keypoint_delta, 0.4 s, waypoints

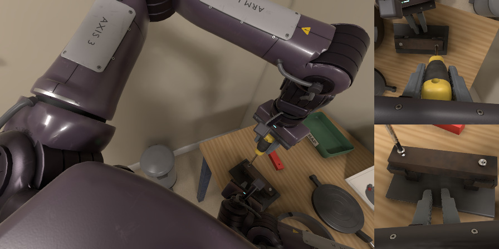R 210 623 185, 48 68 55, 75 0 -66, 13. L 215 424 245, 0 100 1, -52 -1 86, 33. Base. Camera 1508, 0 81 59, 100 0 0

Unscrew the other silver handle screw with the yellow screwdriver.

R502507500499503498499503498 L513477482516500472483500528 B500500500
